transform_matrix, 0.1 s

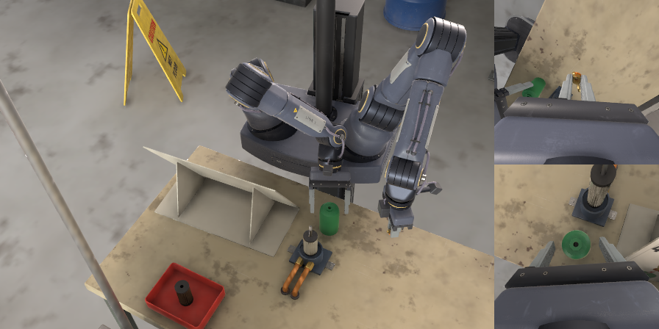R 299 127 911, 50 16 -85, 31 -95 0, 87. L 381 323 1015, 0 0 -100, 88 47 0, 15. Base. Camera 1262 407 2247, -58 -32 -75, -39 92 -9
right matrix: 0.809 0.305 0.502 0.299 0.260 -0.952 0.160 0.127 0.527 0.001 -0.850 0.911; gripper: 0.087
left matrix: -0.470 0.883 0.002 0.381 0.883 0.470 -0.001 0.323 -0.002 0.001 -1.000 1.015; gripper: 0.015
base: 0.000 0.000 0.000

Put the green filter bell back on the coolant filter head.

right matrix: 0.809 0.305 0.503 0.307 0.259 -0.952 0.162 0.130 0.528 -0.001 -0.849 0.885
left matrix: -0.470 0.883 0.001 0.381 0.883 0.470 -0.001 0.323 -0.001 0.001 -1.000 1.015; gripper: 0.000
